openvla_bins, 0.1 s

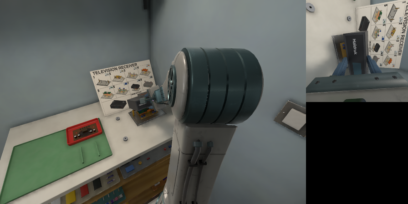R -22 -3 741, -39 15 91, -35 -94 0, 55. Base. Camera 1484, 0 -79 -61

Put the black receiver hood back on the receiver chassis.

127 130 132 139 125 133 105 128 128 128
